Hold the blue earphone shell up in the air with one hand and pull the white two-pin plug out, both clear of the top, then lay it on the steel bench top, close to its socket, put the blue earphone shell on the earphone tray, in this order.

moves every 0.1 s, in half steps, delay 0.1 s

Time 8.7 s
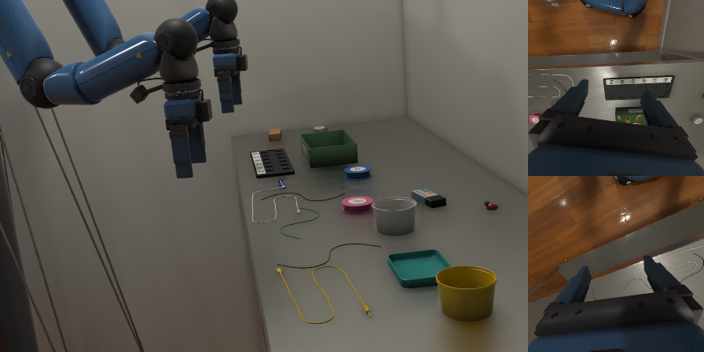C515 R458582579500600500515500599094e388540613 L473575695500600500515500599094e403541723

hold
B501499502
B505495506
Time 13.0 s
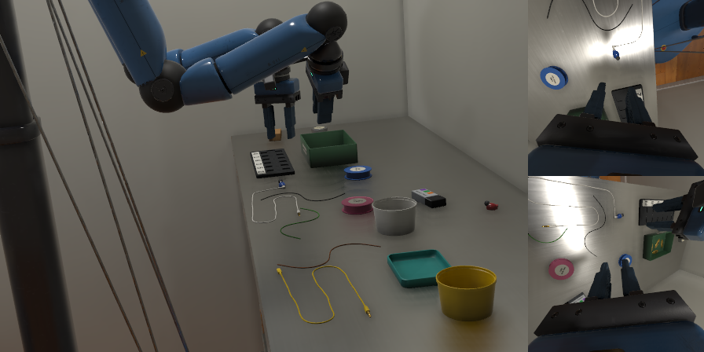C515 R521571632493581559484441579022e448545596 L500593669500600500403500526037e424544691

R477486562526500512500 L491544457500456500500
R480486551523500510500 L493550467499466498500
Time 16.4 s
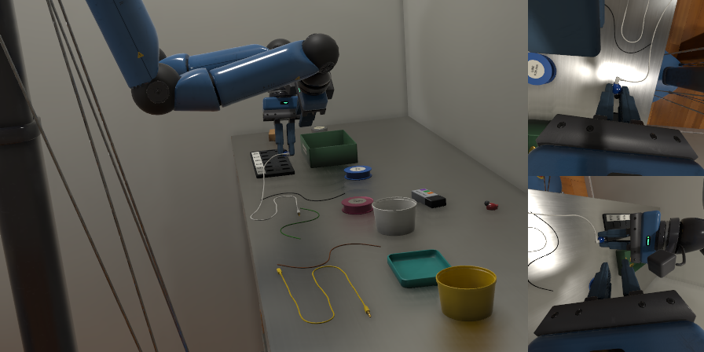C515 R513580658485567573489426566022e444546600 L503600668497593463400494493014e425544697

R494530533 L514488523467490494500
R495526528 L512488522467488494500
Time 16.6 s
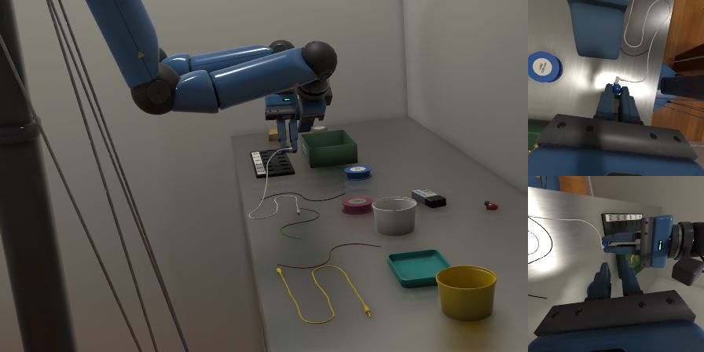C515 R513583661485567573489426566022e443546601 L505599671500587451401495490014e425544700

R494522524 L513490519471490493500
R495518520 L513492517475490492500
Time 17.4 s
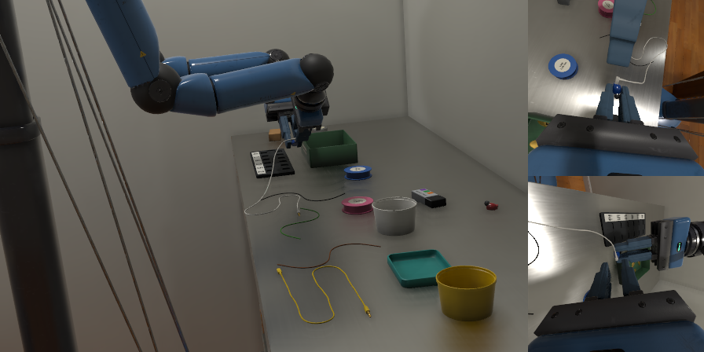C515 R512588667485567573489426566022e443546602 L508597675511574434402498482014e423545704

R496510516501508498500
R495514520502508499500
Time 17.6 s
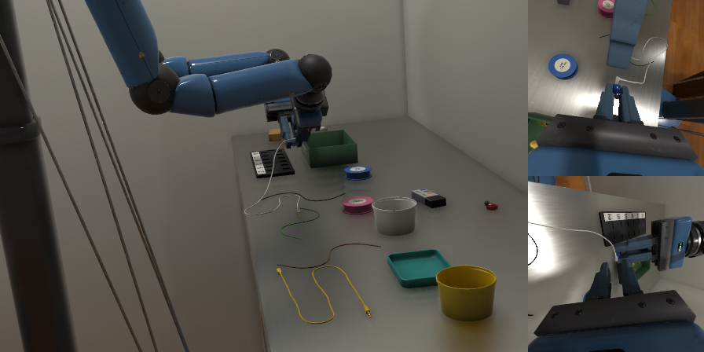C515 R511589668488567573491426566022e442546602 L508597675511574434402498482014e423545704

R493516519500506500500 L500498500499500498500
R496516516
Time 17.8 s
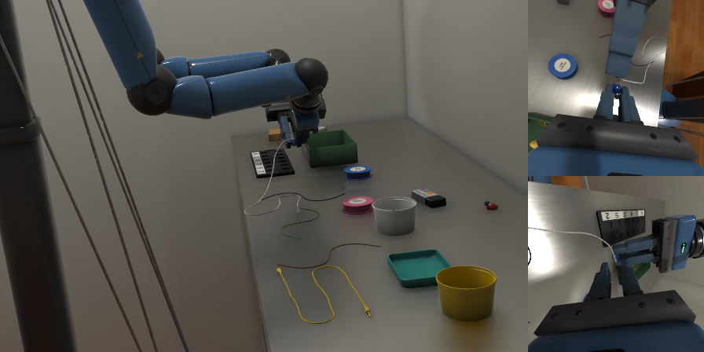C515 R511591670490567574492426567022e441546602 L508597675511574434402499482014e423545704

R498512515
R501506510
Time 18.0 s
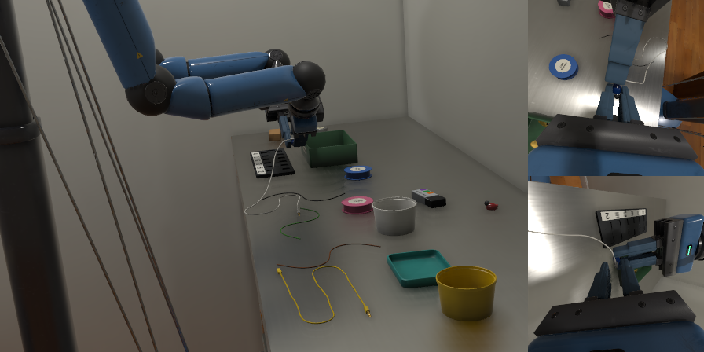C515 R510593672490567573492426567022e441546602 L508597675511574434402499482014e422545704

hold
hold
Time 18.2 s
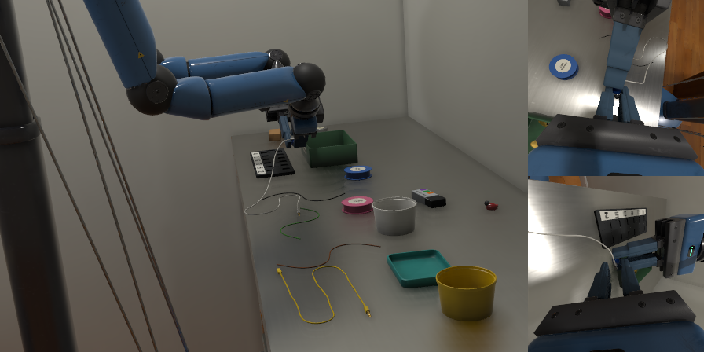C515 R511593673490567574492426567022e441546603 L508597675511574434402499482014e422545704

R498498499500500500478
hold
hold
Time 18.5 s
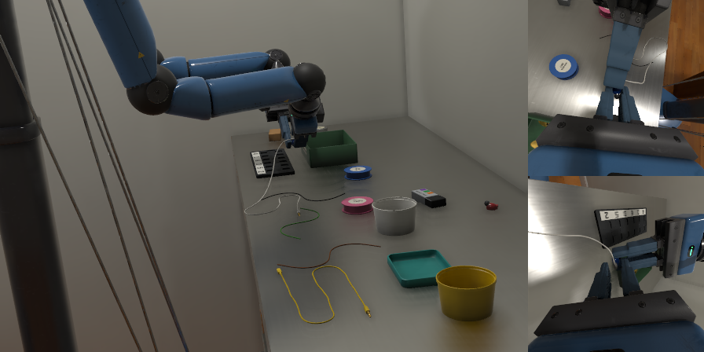C515 R510593672490567573492426567022e441546603 L508597675511574434402499482014e422545704

R500500500
hold
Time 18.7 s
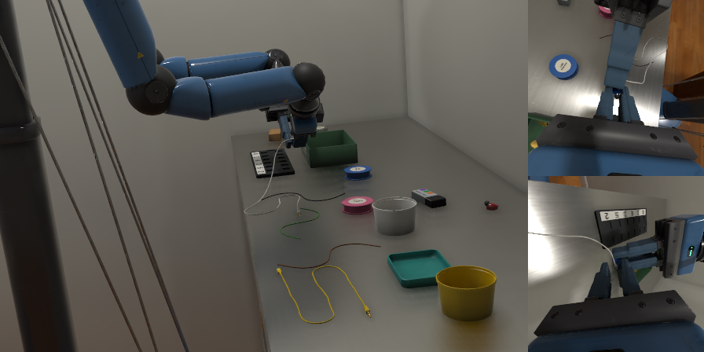C515 R510593672490567573492426567010e441546603 L508597675511574434402499482014e422545704

hold
R499498498
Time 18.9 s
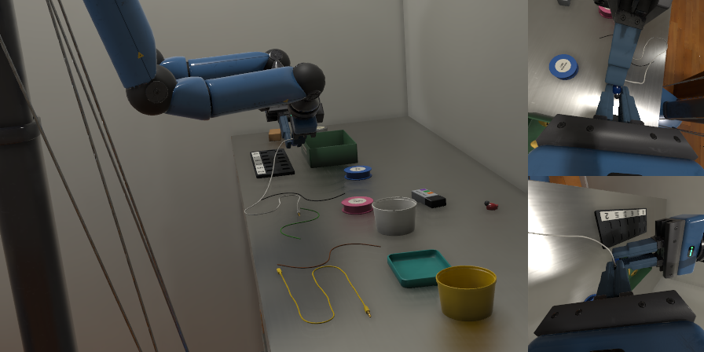C515 R510593672490567573492426567004e441546603 L508597675511574434402499482014e422545704

R500492492
R502486483
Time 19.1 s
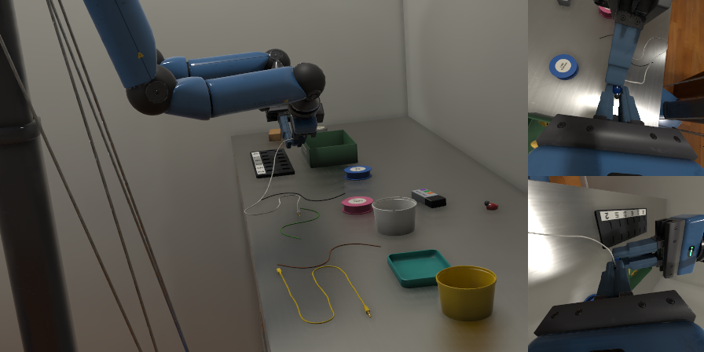C515 R510593672490567573492426567004e441546602 L508597675511574434402499482014e422545704

R505486472498500499500
R504492462491500498500
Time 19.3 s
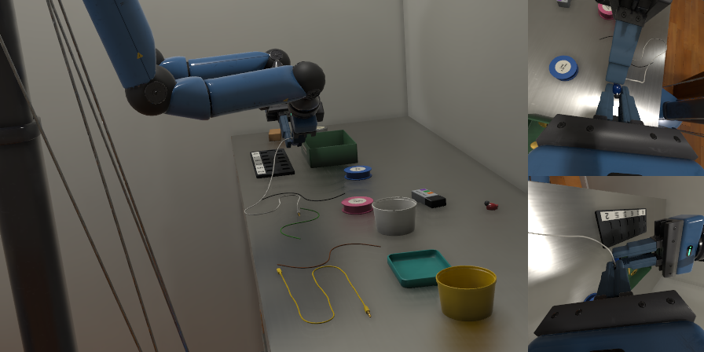C515 R511591670490567573492426567004e440547602 L508597675511574434402499482014e422545704

R504518460481500497500
R504544460470500496500
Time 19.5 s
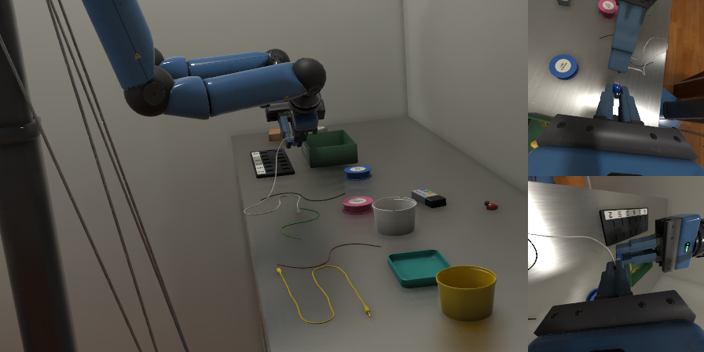C515 R511591665491571570492429570004e440547601 L508597675511574434402499482014e422545704

R502560460465500495500
R502566462465500495500
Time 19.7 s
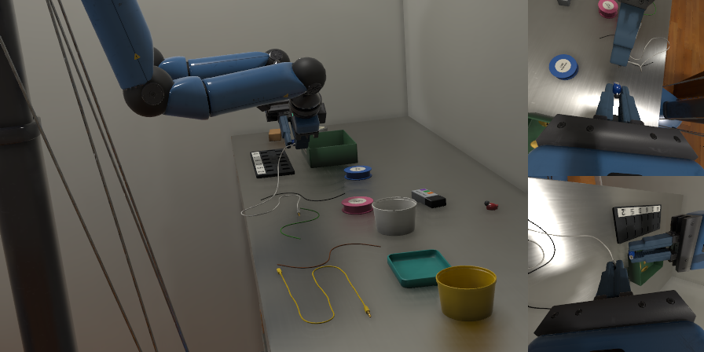C515 R512597661492579561490438578004e440547601 L508597675511574434402499482014e422545704

R502568468472500497500
R501564479481500497500
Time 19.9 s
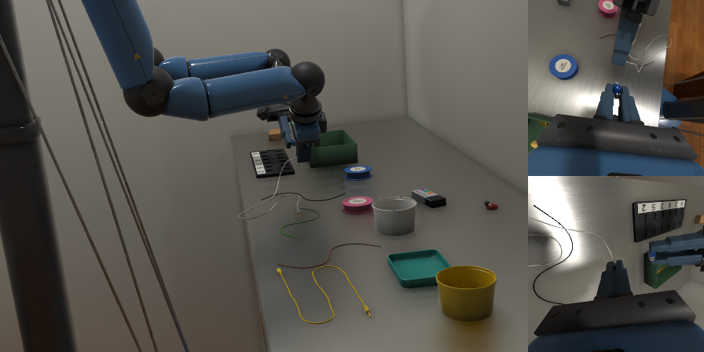C515 R512605657494586551489449585004e440547602 L508597675511574434402499482014e422545704

R501550489
R501532496496500499510
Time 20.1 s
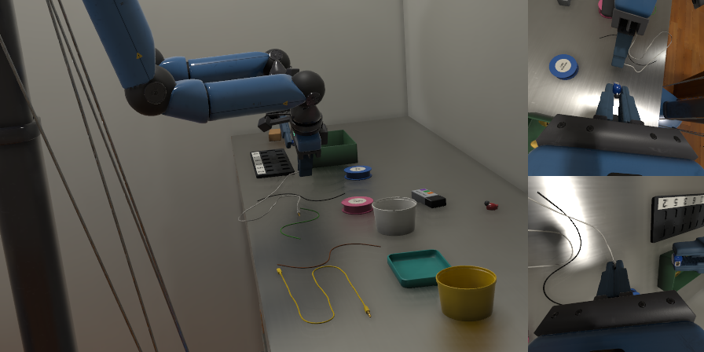C515 R512612655494589546489454588004e441546602 L508597675511574434402499482014e422545704

R499514498
R498504501
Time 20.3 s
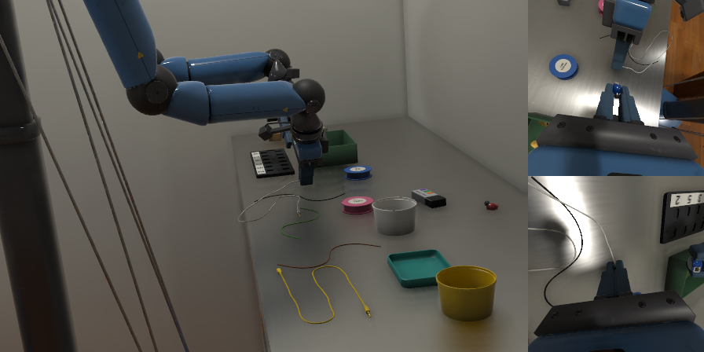C515 R512615655494589545489455589006e441546603 L508597675511574434402499482014e422545704

hold
hold
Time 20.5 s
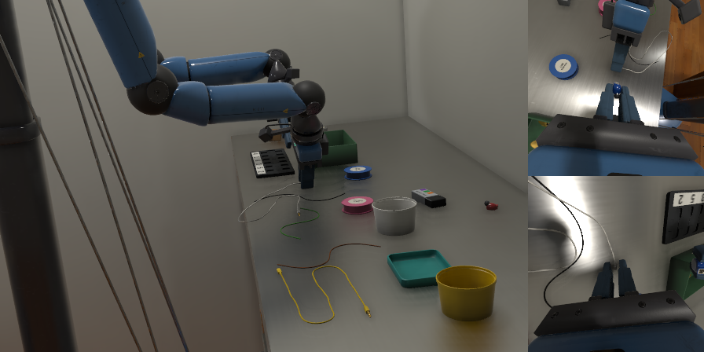C515 R512615655495589545489455589014e441546603 L508597675511574434402499482014e422545704

hold
hold
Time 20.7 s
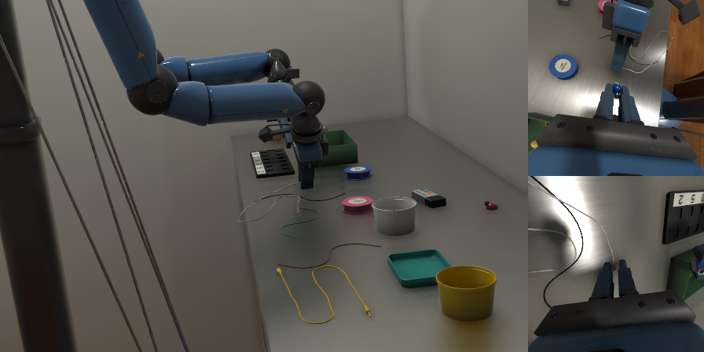C515 R512615655495589545489455589014e441546603 L508597675511574434402499482014e422545704

hold
hold
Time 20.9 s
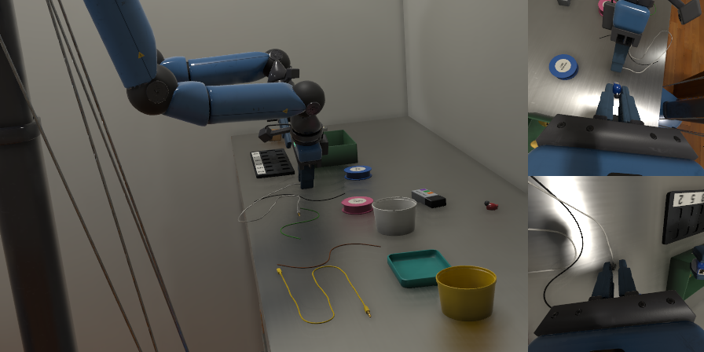C515 R512615655495589545489455589014e441546603 L508597675511574434402499482014e422545704

hold
hold
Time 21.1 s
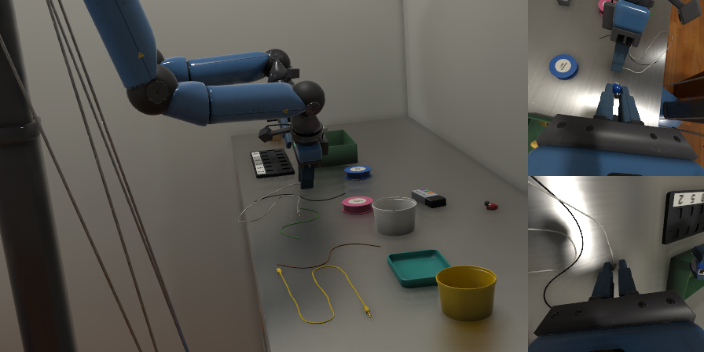C515 R512615655495589545489455589014e441546603 L508597675511574434402499482014e422545704

R500498485
R502496470502500499500
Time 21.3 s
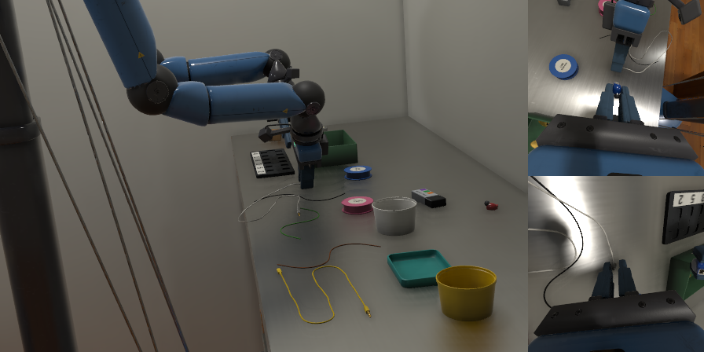C515 R512615655495589545489455589014e441546602 L508597675511574434402499482014e422545704

R503490466
R504478468 L500500500
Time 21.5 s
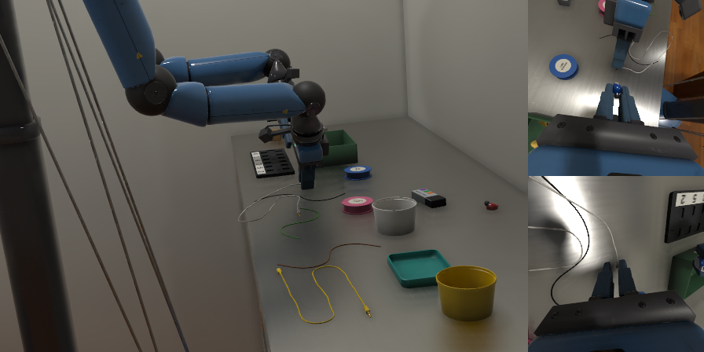C515 R512614651495589545489454588014e440547601 L508597675511574434402499482014e422545704

R503452474 L501500504505500503500
R504428476 L505500511512500505500
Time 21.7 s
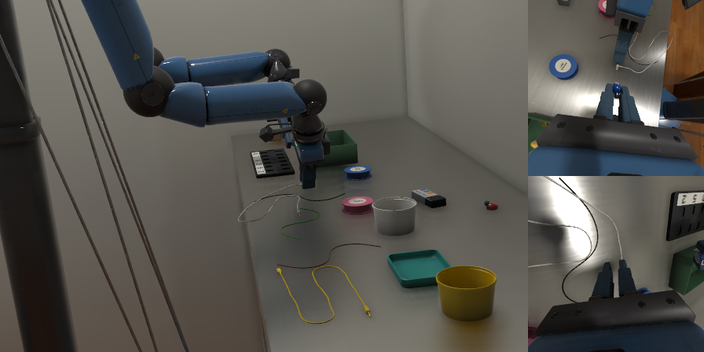C515 R513611647495589546489454588014e439547600 L508597675511574434402498482014e423545704

R504418476501502496500 L507500519518502506500
R508422475502502491500 L511502524524502506500
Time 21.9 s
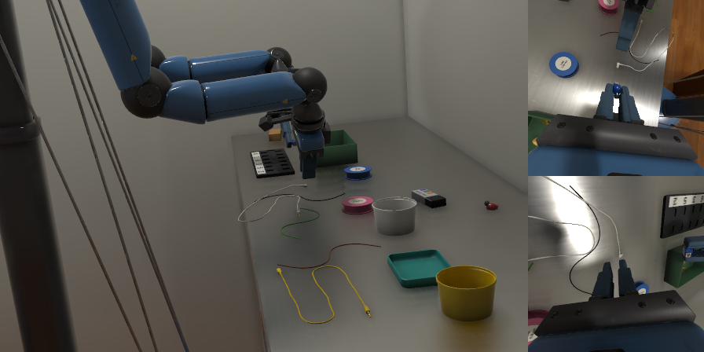C515 R513602645496589546489454588014e437547599 L509597677509578438402497482014e425544703

R506438478502502491500 L511504526531502508500
R504458482502502491500 L512504530535502507500
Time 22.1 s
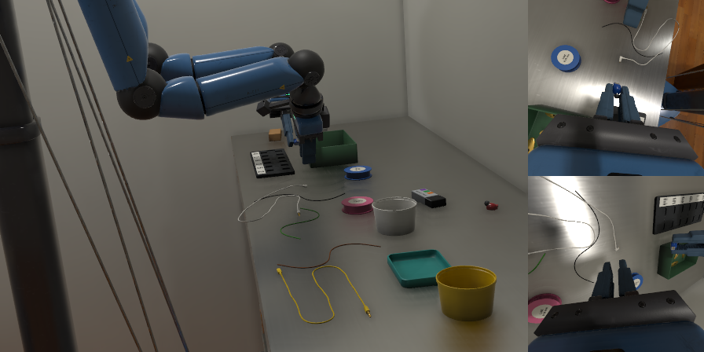C515 R514596643499589546488454588014e437548599 L510597679507582444402497482014e426544703

R502480491 L515502531535500507500
R502494499 L515502531535498507500
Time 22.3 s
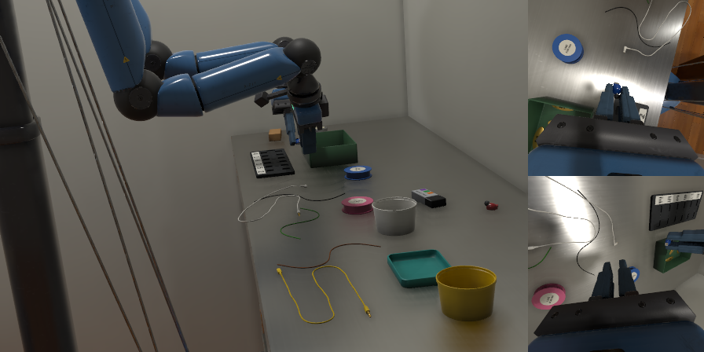C515 R514590640503588547487454588014e435548598 L511598683504591458402496482014e430542702

L513504532535496505500
L513504532534496503500
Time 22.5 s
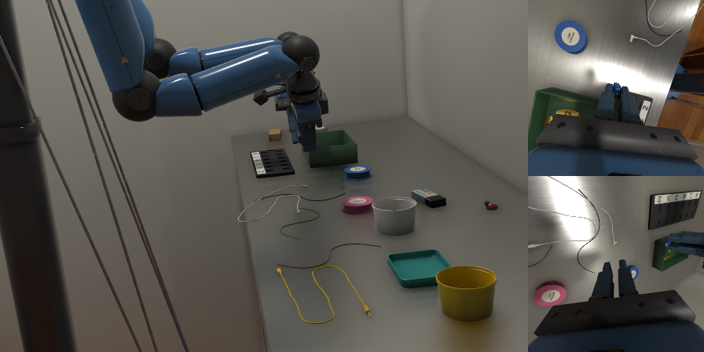C515 R515590640503588547487454588014e435548598 L513598687501596471402496481014e432541701

L512502530533496501500
L511500526529496501500
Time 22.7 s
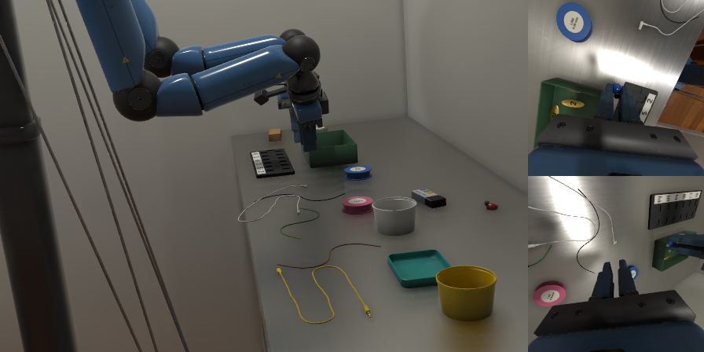C515 R515590640502588547487454588014e435548598 L514599691501599483402497479014e434540700

L507500519521498501500
L506500513515498500500
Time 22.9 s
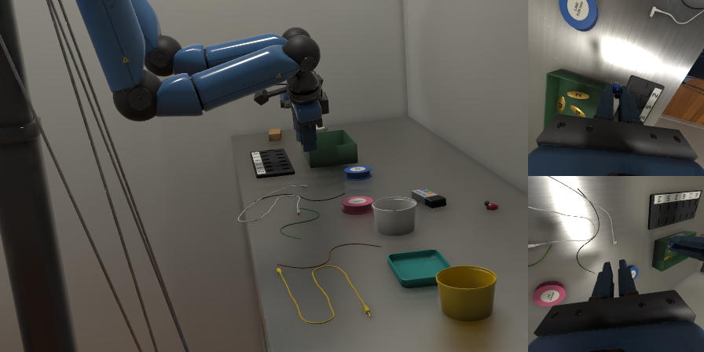C515 R515590640502588547487454588014e435548598 L515599693500600493403499477014e435540699

L504500507
L502500501502500499500
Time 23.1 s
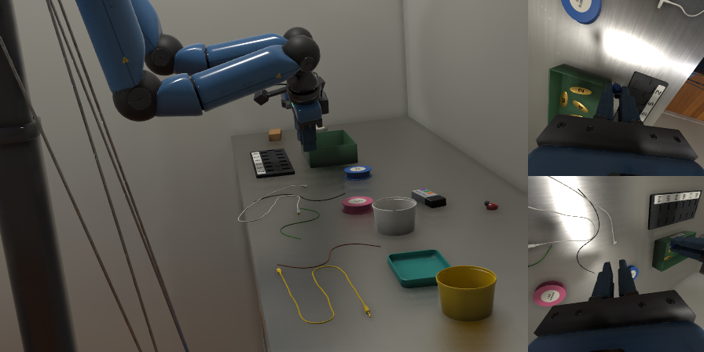C515 R515590640503588547487454588014e435548598 L516599694500600498403500477014e436539698

L500500500
hold
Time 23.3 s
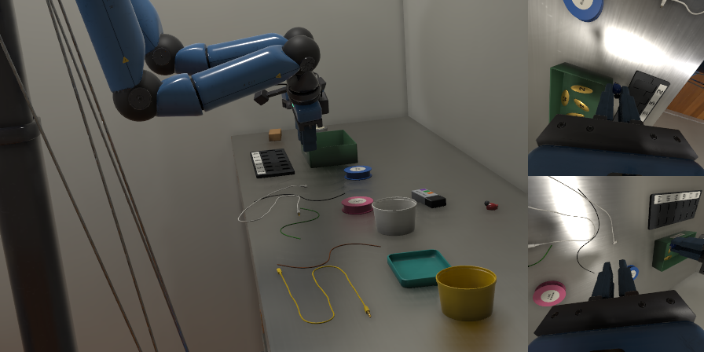C515 R515590640502588547487454588014e435548598 L516599694500600498403500477014e436539698

hold
B500497499
B500492498
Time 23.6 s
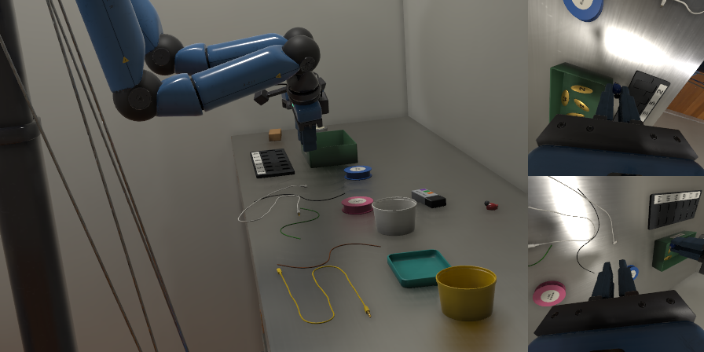C515 R515590640503588547487454588014e435548597 L516599694500600498403500477014e436539698

B501485497
B501479496
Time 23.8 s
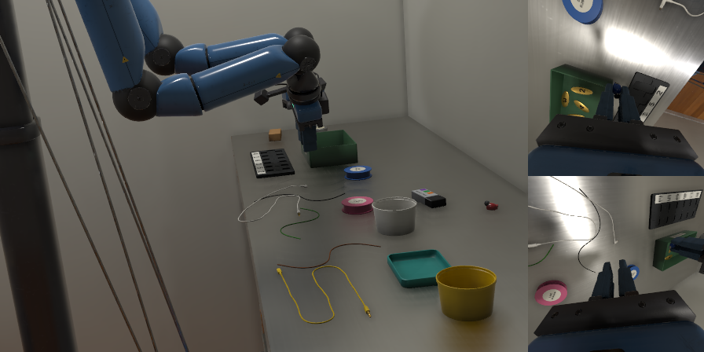C515 R515590638503588547487454588014e436548594 L517599692501600498403500477014e437539695

B501474495
B501469494
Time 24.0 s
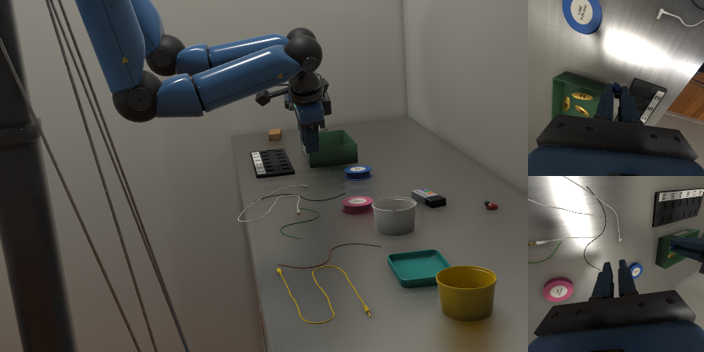C515 R517590632503588547488454588014e437548589 L518599686501600498403500478014e439539689

B501464493
B501459492
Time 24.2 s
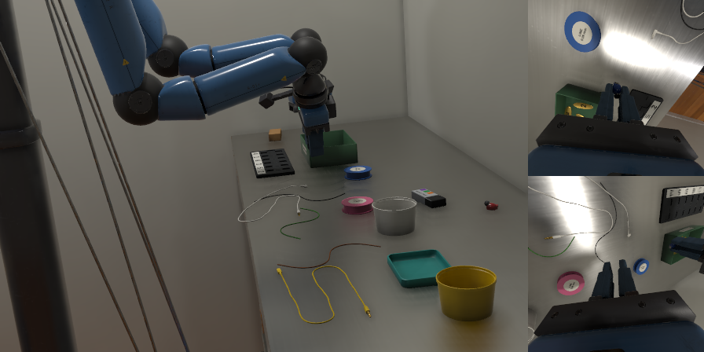C515 R519590624504588547489454588014e439548580 L521599678500600498402500479014e442539681

B501455490
B501451490
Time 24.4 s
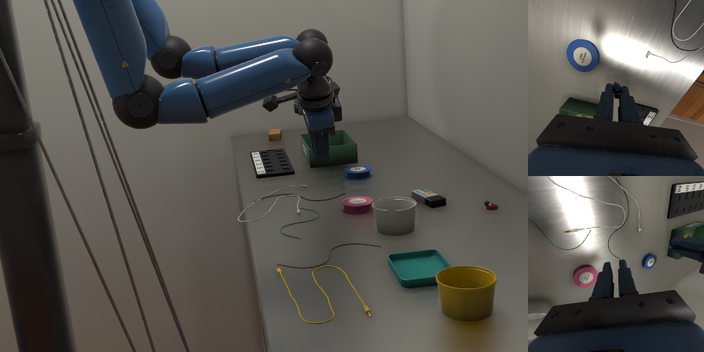C515 R521590613504588547490454588014e440548570 L524599667500600498402500480014e445539670

B501448489
B501444489
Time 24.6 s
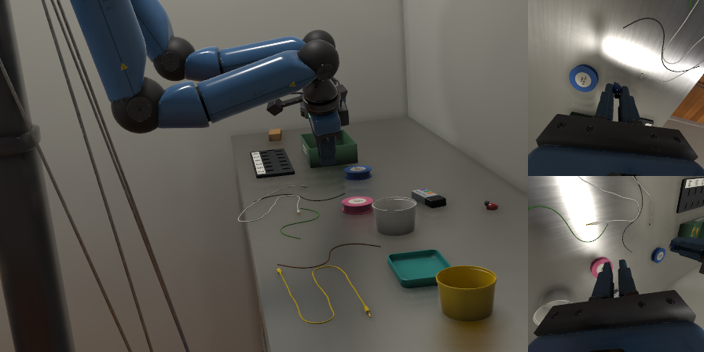C515 R523590600505588547491454588014e442548558 L527599654500600498402500482014e448539658

B501441488
B502440488
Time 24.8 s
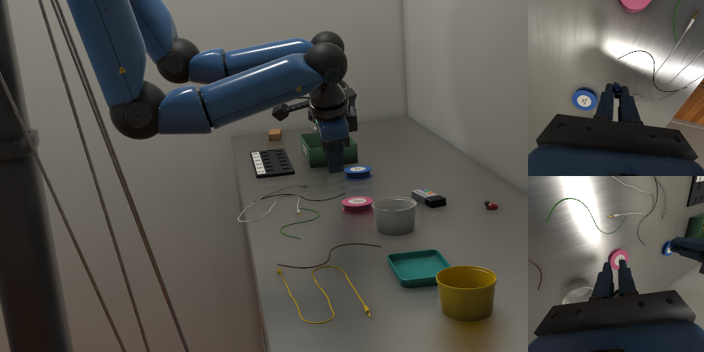C515 R525590585506588547493454588014e444548544 L530599639500600498401500483014e452539644

B502439487
B501438487
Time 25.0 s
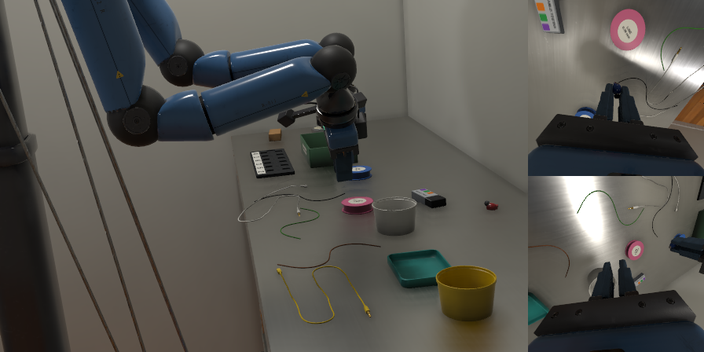C515 R528590569507588547494454588014e445548530 L534599623500600498401500485014e455539630

B501438487
B502437487
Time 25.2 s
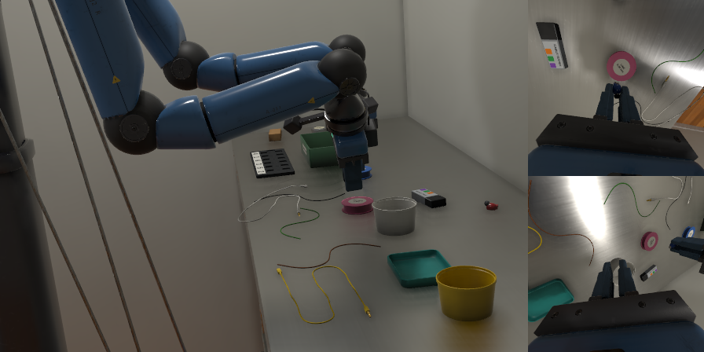C515 R530590553508588546496454589014e447548515 L537599606500600498401500487014e459539615

B502438487
B501440488
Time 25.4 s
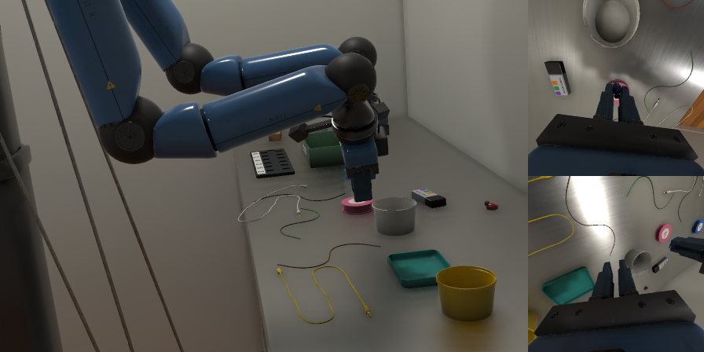C515 R532590536509588546498454589014e448548501 L540599590500600498401500489014e462539600

B501443488
B501445489
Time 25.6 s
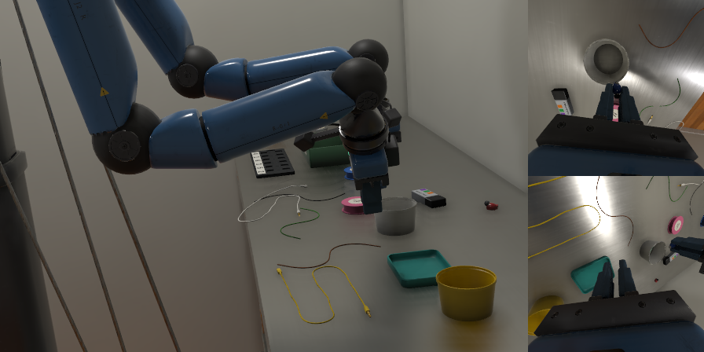C515 R533590521509588546500454589014e448548487 L542599574500600498400500491014e464539586

B501447489
B501451490
